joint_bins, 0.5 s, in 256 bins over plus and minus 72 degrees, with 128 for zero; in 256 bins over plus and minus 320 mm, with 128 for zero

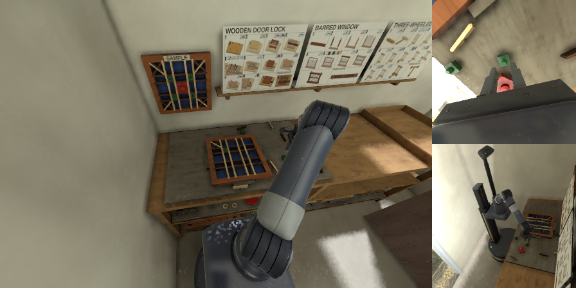R joints 41 58 62 1 60 -116, 495 -368 102, 1 1 -100, 97 -25 0, 29. Torso joints 545. Base. Head -8 48. Camera 19 140 769, 66 -10 -74, -15 -99 0

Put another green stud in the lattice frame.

128 136 128 128 121 127 66 128 128 128 128 128 128
